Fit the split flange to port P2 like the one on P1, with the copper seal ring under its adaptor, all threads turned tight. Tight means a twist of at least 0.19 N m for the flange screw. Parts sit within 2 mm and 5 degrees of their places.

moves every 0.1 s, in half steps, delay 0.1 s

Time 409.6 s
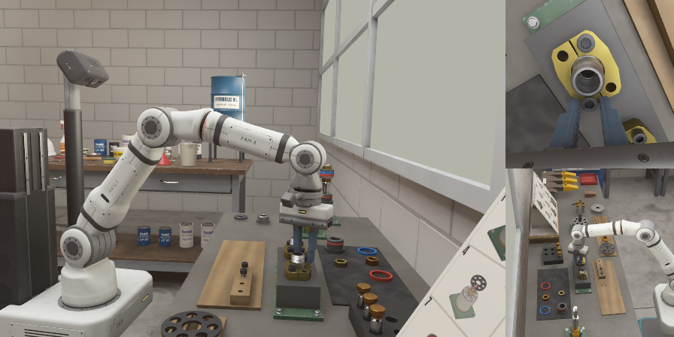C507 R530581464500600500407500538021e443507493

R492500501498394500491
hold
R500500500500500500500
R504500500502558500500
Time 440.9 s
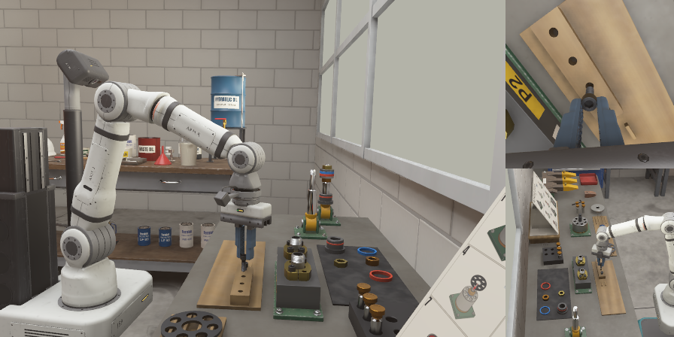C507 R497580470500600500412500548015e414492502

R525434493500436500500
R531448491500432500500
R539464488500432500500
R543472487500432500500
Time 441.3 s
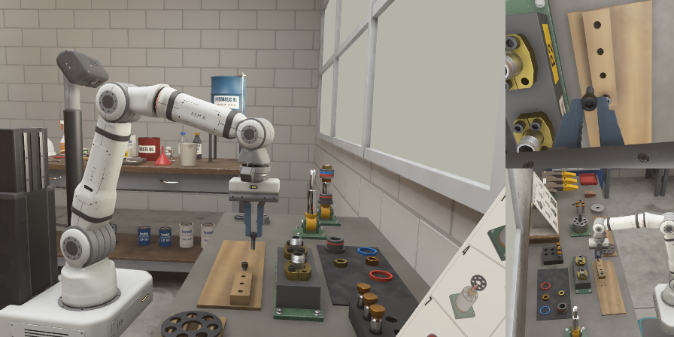C507 R502568469500600500400500504015e416492502

R547480487500432500500
R551486486498432500500
R555496484498432500500
R557508484500436500500
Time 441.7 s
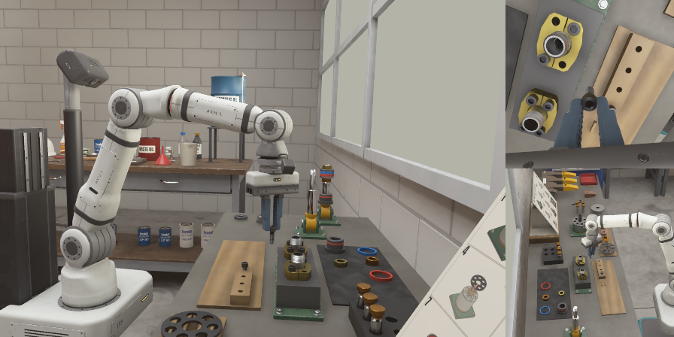C507 R513564466500600500410499456015e424496499

R547526487500448500500
R531540491500462498500
R514534497500480498500
R504524498
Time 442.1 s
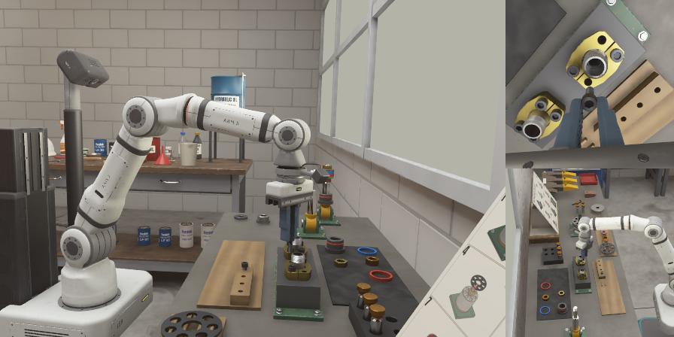C507 R521570464500600500431500428015e434501496

R500512500
R500506500500500500500
hold
hold
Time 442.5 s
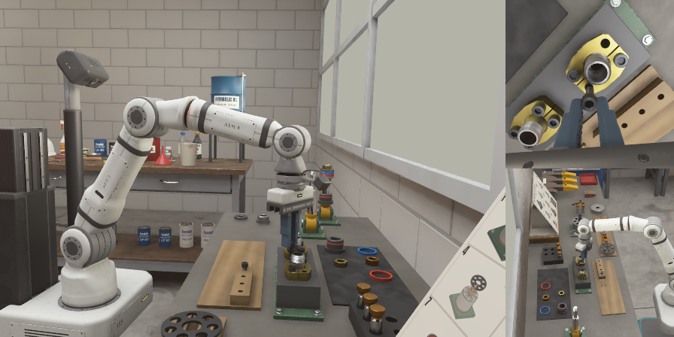C507 R521572464500600500431500427015e434501495

hold
R498500500502500500500
R500504500504500498500
R500512500504500498500
R500520500
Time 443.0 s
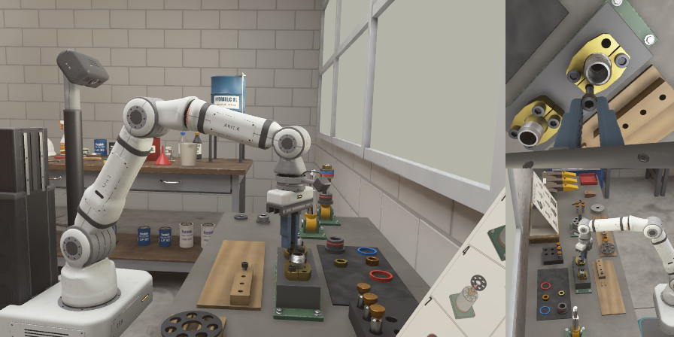C507 R521573464501600502431502427015e434501495

R500524500
R500524500
R500522500
R500518500
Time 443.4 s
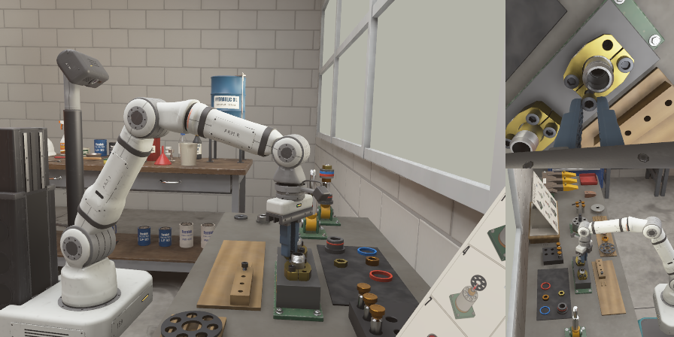C507 R521578464501600502432502427015e435502494

R500512500
R500508500
hold
hold
hold
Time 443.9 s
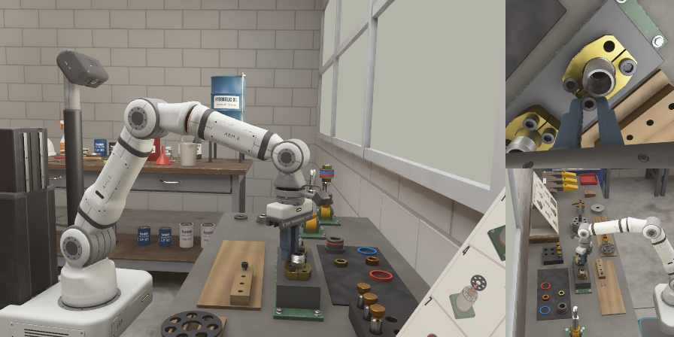C507 R522580464501600502432502427015e435502494

R498502500498508502500
R498500502496522502500
R500500502496554502500
R502500504498576502510
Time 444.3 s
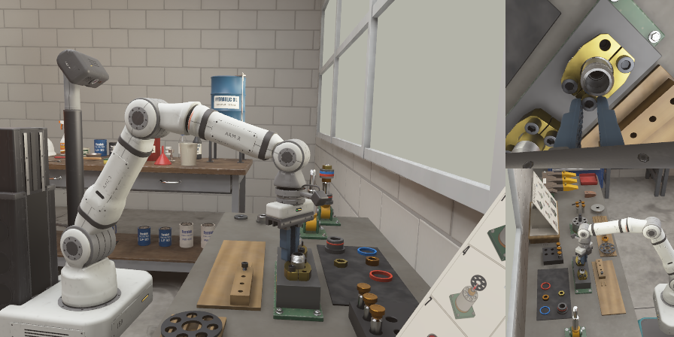C507 R522580464501600500424501435015e435502495

R500500502500548502506
R498500500502498500500
R496500498500440500500
R494502497500400500500
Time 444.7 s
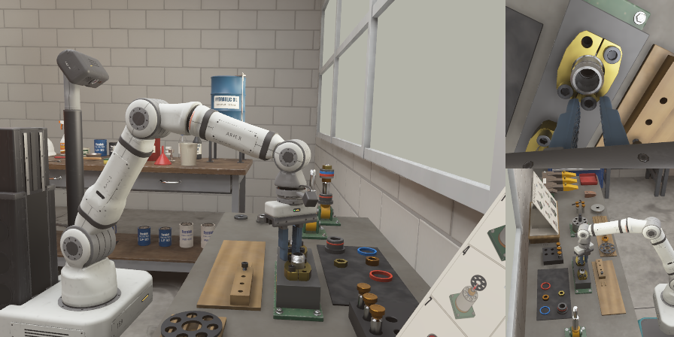C507 R522580464500600500413500451021e436502495

R494502497500382500500
R495502492500390500491
R498502496498444500500
R500502500500512500500
